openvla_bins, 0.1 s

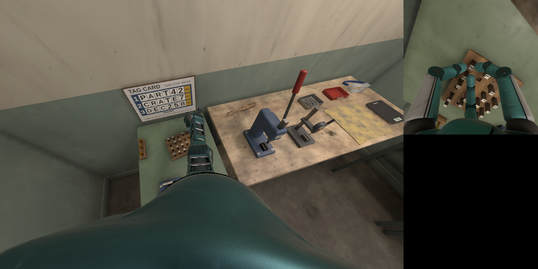R -75 -46 970, -7 41 91, 44 83 -34, 20, tips 0 -18 152, 16 9 153, -16 9 152. Base. Camera 858, 0 -54 -84

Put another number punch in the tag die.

128 130 131 128 128 128 34 128 128 128 128 128 128 128 128 128 128 128 128
